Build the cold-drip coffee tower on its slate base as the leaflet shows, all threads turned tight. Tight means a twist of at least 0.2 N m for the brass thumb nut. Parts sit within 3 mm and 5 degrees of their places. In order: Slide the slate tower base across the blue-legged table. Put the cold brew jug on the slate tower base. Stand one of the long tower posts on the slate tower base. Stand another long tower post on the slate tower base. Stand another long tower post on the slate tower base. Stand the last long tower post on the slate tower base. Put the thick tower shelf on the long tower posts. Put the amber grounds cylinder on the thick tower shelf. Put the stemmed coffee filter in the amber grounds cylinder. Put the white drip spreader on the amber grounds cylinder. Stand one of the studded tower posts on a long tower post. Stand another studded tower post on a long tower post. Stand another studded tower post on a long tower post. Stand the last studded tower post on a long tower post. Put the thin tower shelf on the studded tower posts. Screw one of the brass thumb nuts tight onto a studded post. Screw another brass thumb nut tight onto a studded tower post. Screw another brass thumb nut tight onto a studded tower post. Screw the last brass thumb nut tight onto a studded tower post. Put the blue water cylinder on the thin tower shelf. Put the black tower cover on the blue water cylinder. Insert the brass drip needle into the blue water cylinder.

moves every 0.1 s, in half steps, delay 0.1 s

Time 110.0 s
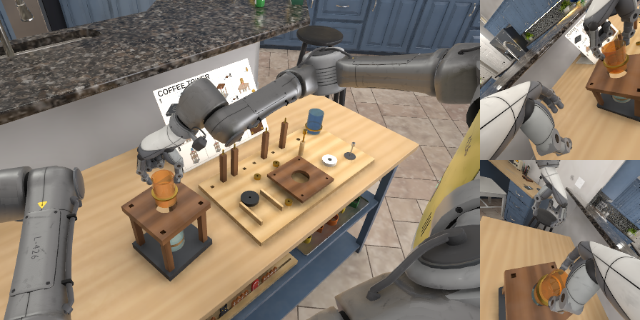C541 R455643396500600500400500496032t513515634i516578635m507548568r488546560e555595447 L412644361500600500528500404060t512487634i526411635m507411635r489456571e462596261

R504498500t500522496
Rt500522496
Rt500522496
Rt500522496
Rt500522496
Rt500522496
Rt499522496
Rt499522496
Rt499522496
Rt499522496
R502504500t499522496
R500508500t499522496
R500510500t499522496
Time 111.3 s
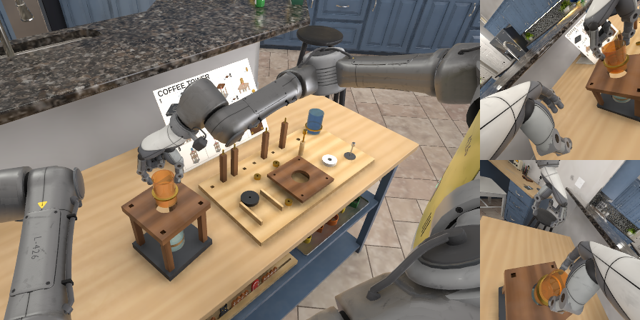C541 R455644396500600500400500496032t513515634i516578635m507548568r488546560e555596446 L412644361500600500528500404060t512487634i526411635m507411635r489456571e462597261

R500508500t499522496
R502508500t499522496
R502508500t499522496
R502510498t499522496
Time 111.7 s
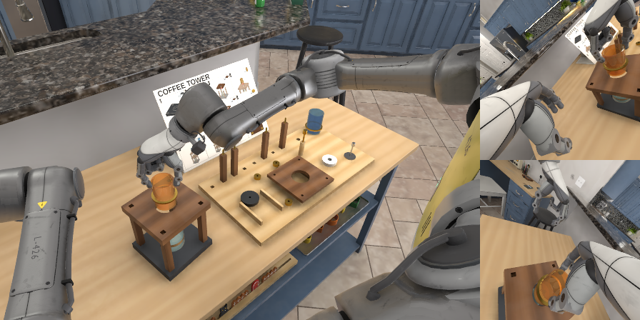C541 R454646396500600500400500496032t513515634i516578635m507548568r488546560e555597446 L412644361500600500528500404060t512487634i526411635m507411635r489456571e462597261

R504508498t499522496
Rt499522496
Rt499522496
Rt499522496
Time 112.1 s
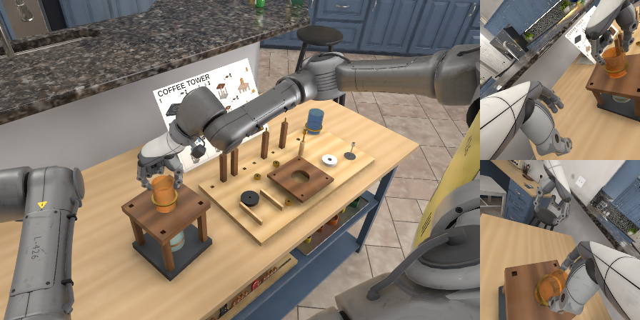C541 R454647396500600500400500496032t513515634i516578635m507548568r488546560e555598445 L412644361500600500528500404060t512487634i526411635m507411635r489456571e462597261

Rt499522496
R502502500t499522496
R502514500t499522496
R504526500t499522496
R504528502t499522496
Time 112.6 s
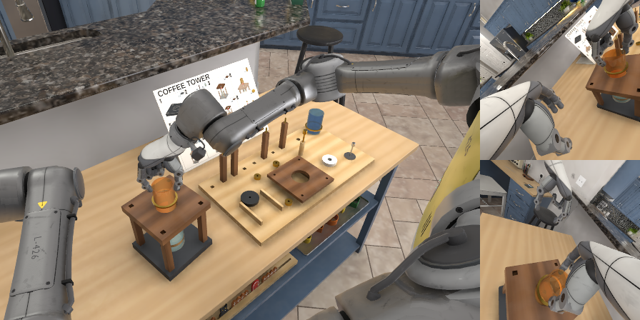C541 R454652396500600500400500496032t513515634i516578635m507548568r488546560e555600445 L412644361500600500528500404060t512487634i526411635m507411635r489456571e462597261

R504522502500500500500t499522496
R504514500t499522496
R504508500t499522496
Rt499522496
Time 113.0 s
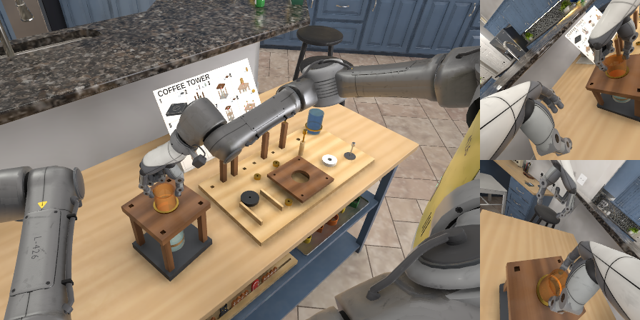C541 R454654396500600500400500496032t513515634i516578635m507548568r488546560e556602444 L412643361500600500528500404060t512487634i526411635m507411635r489456571e462596261

Rt498522496
Rt498522496
Rt498522496
Rt499516498i502485497
R504500502t500505500i501496500
R504498502t500499500i500501500
R502496500
Rt500499500
Ri500501500
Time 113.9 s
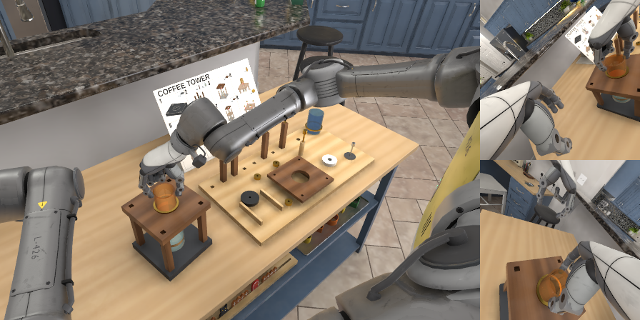C541 R454654396501600500400501496035t512513634i516580635m507548568r488546560e556602444 L412644361500600500528500404060t512487634i526411635m507411635r489456571e462597261

R504492502t500497500i500503500
R504472502t499494500i500510500m500499504r500499504
R506448502i500510500m500499506r501497507
R514430508t500498500m500500506r501497507e499454522
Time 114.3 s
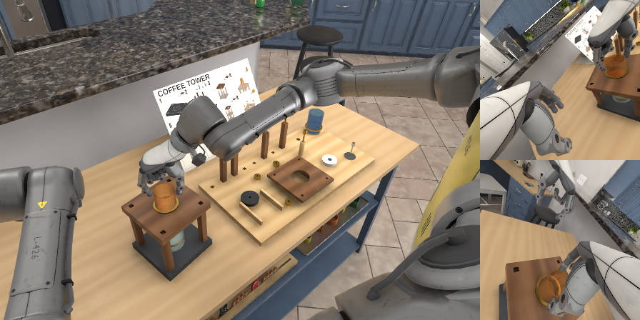C541 R454650396500600500400500496042t512509634i516587635m507547570r488545562e556599445 L412644361500600500528500404060t512487634i526411635m507411635r489456571e462596261

R525424519500502500500t501504500i500496500m500500509r501499507
R543440533498510500500t501508500i500491500r500500505
R559466546498520498500t502510500i500488500
R572492560500526498500t502510500i500489500
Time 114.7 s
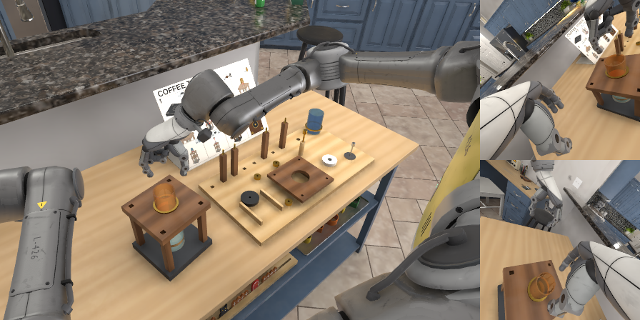C541 R460637401500600500400500501036t512513634i516584635m507547580r489543571e561593453 L412644361500600500528500404060t512487634i526411635m507411635r489456571e462596261

R582508569500528498500t501508500i500495500
R588518571500528498500t501507500i500495500
R588520571500528498500t501508500i500496500e581512539
R588518571500528498500t499500500e581508535
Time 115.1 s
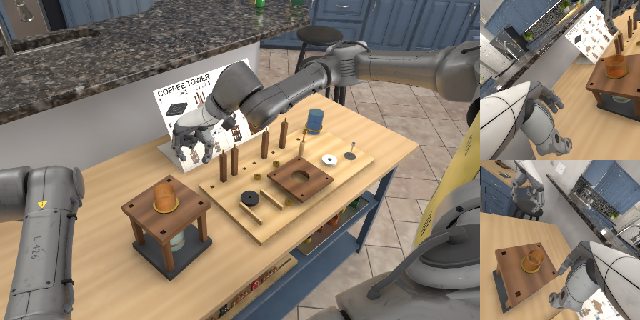C541 R477639415500600499402500520021t514523634i517575635m507547580r489543571e578596462 L412643361500600500528500404060t512487634i526411635m507411635r489456571e462596261

R588518569500528498500t500507499i501488498m500500497r500500498e583508531
R590520569500528498500t500501500i500499500m499500500r500500499e585506527
R590520567500526498500i499500500r500500501e587504523
R590520567502526500500t500500501i499505501r500500501e587500519
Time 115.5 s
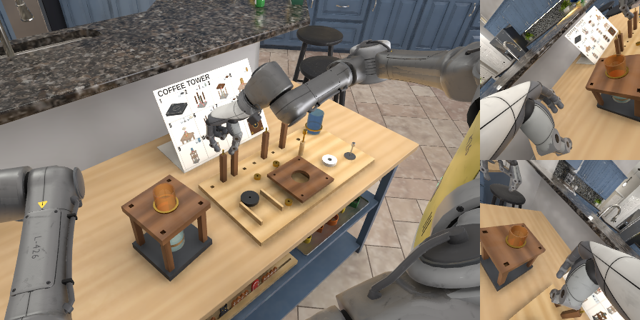C541 R495643430500600499408500539014t515528634i517569635m507547579r489543570e597598468 L412643361500600500528500404060t512487634i526411635m507411635r489456571e462596261

R590520565502528500500
R592520563500528498500
R592518563500528498500t500501500
R592518561500528498500
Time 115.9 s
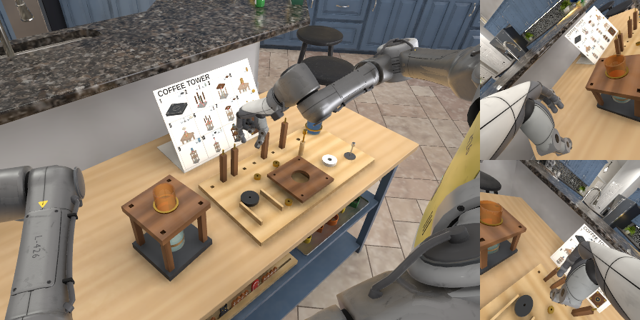C541 R514647443500600499418500557015t515528635i516572636m506547580r489543571e617597470 L412643362500600500528500404060t512487634i526411635m507411635r489456571e462596261

R592520559500528498500e584480503
R592518559502526500500e584472501
R592518559502526500500e582468497
R594518557500528498500
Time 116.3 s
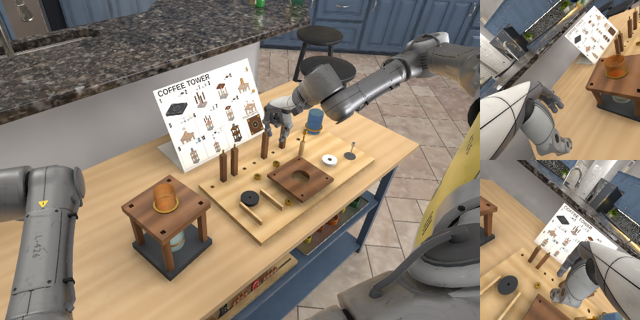C541 R533651456499600500431500572014t515529634i516572636m506547580r489543571e637591470 L412644362500600500528500404060t512487634i526411635m507411635r489456571e462596261

R594518555500528498500
R594518553500526500500
R594516553500526500500
R594516553500528498500
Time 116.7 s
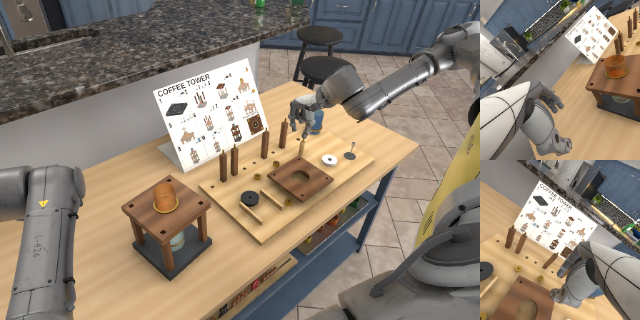C541 R552655468499600499446500584014t515529634i516572636m506547580r489543571e653582467 L412643362500600500528500404060t512487634i526411635m507411635r489456571e462596261

R596518553502528498500e552448486
R596518551502528500500e544444485
R596516549502526500500
R597516547500526500500
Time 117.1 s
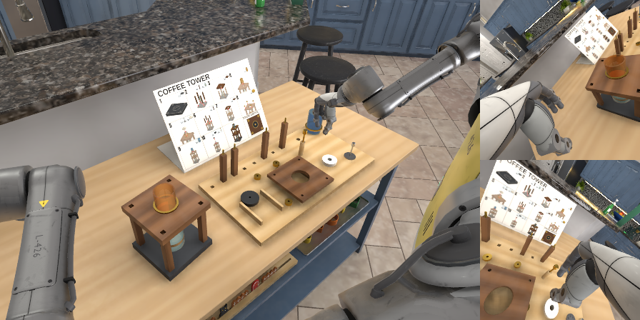C541 R573659479499600500464500593014t515529634i516572636m506547580r489543571e665570464 L412643362500600500528500404060t512487634i526411635m507411635r489456571e462596262

R599518547500528500500
R597518547500528498500
R595522545500528498500
R583536539500526500500
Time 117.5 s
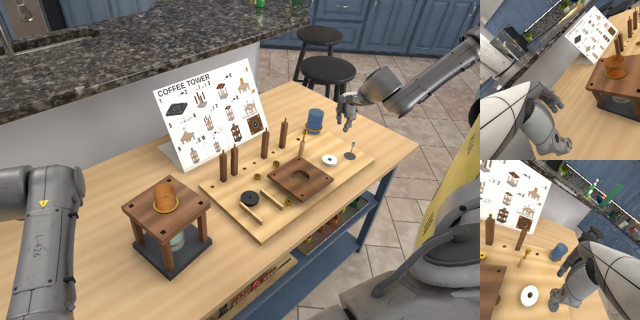C541 R593663490500600499484501599014t515529634i516572636m506547580r489543571e670560460 L412643362500600500528500404060t512487634i526411635m507411635r489456571e462596262

R567550530502520500500
R545562519502512498500
R528564509
R512554502i500501500
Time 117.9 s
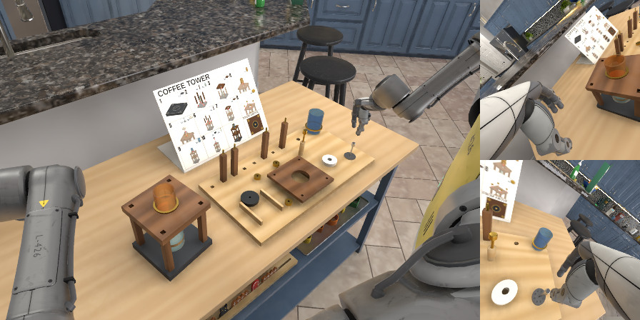C541 R605675496500600500496500600014t515529634i516572636m506547580r489543571e672567459 L412643362500600500528500404060t512487634i526411635m507411635r489456571e462597262

R504536498
R500516498
hold
hold
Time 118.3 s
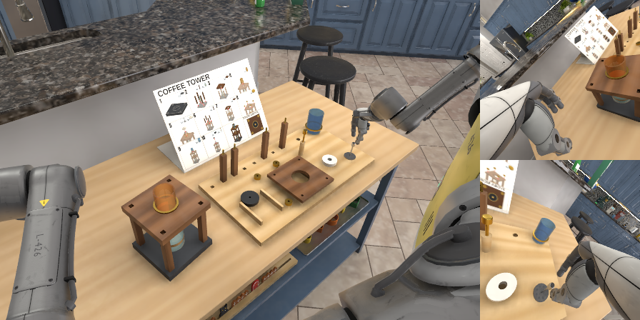C541 R606682496500600500496500600015t515529634i517572636m506547580r489543571e673572459 L412643362500600500528500404060t512487634i526411635m507411635r489456571e462596262

hold
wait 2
R498496494
hold
hold
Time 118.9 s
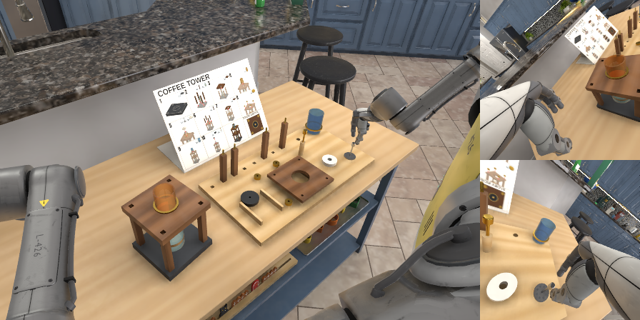C541 R606681496500600500496500600015t515529634i517572636m506547580r489543571e673572459 L412643362500600500528500404060t512487634i526411635m507411635r489456571e462596262

R500498498
hold
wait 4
R502514498e496512502
R504528500t500503500i499498500
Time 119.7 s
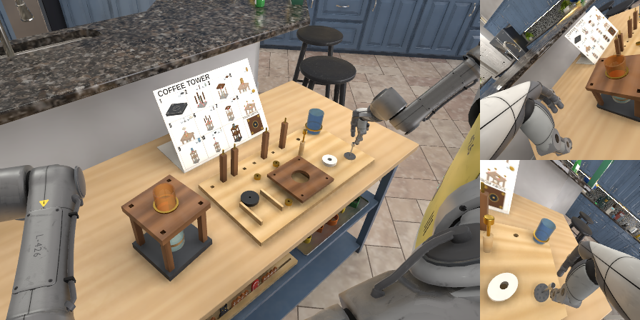C541 R606683496500600500496500600015t515529634i517572636m506547580r489543571e672573459 L412643362500600500528500404060t512487634i526411635m507411635r489456571e462596262

R504532500t501506500i500495500
R504524500500500502500i500495500
R502512498t501505500i500494500
Rt501505500i501494500
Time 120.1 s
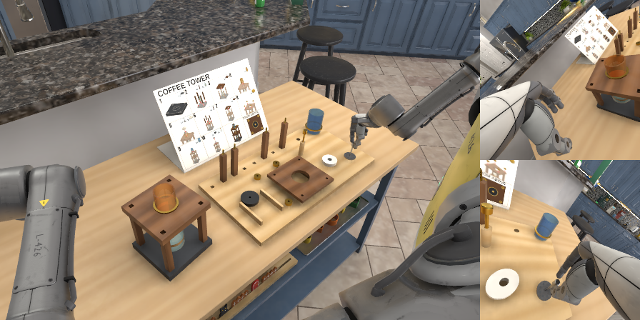C541 R606688496500600500496500600006t516535634i517567636m506547580r489543571e672578459 L412643362500600500528500404060t512487634i526411635m507411635r489456571e462596262

Rt501505500i501494500
Rt501505500i501494500
Rt500503499i500496499
Rt501507497i501493497m501500498r500500498
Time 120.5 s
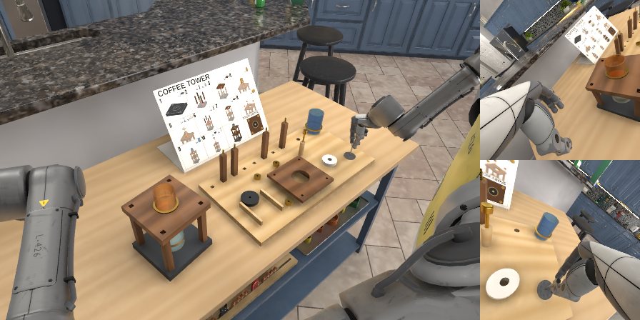C541 R606688496500600500496500600001t516537635i517563637m506547580r489543571e672578459 L412643362500600500528500404060t512487634i526411635m507411635r489456571e462596262

Rt501511496i502489495m501500496r500500497
Rt501512496i502489496r500500497
R500494498t501512496m500500497r500500497
R500474498t501512496m500500497r500500497
